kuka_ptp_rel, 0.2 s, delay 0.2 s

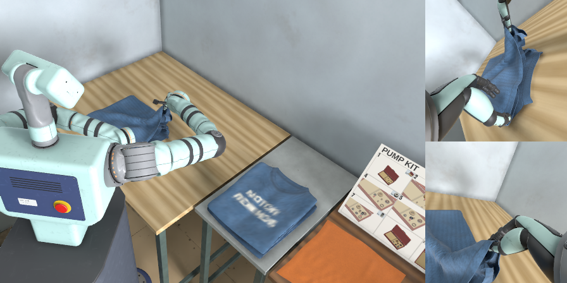R joints 55 52 -52 86 59 -43 70, 636 -184 112, 17 42 -89, 98 -3 18, 0, tips 12 34 105, 19 41 105, 3 41 106. L joints 75 7 -84 93 76 -136 168, 426 -79 62, 16 5 -99, -93 -31 -17, 44, tips 12 -11 104, 18 -68 106, 3 -68 106. Torso joints 260. Base. Camera -647 -492 1174, 72 5 -69, 12 -99 5

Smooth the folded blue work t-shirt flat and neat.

L: PTP_REL {A1 -0.95, A2 -0.22, A3 -1.15, A4 -1.07, A5 -2.31, A6 2.18, A7 -0.96}
L: GRIP(44.4)
